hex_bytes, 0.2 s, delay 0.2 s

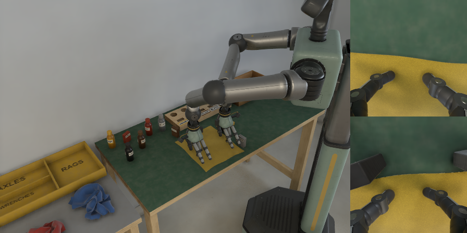R 204 1064 1326, 0 100 -1, 49 -1 -87, 42, tips 0 -31 145, 23 103 129, 0 29 146, -23 103 129. L 38 1063 1220, 0 100 -1, -55 1 84, 41, tips 0 30 145, 23 -102 129, 0 -28 146, -23 -103 129. Base. Camera 1083, -3 57 82, 100 6 0

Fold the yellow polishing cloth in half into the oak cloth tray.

803804813800800800AA2800800800800800800800800800800800800800800817800800800ABB800800800800800800800800800800800800800800800
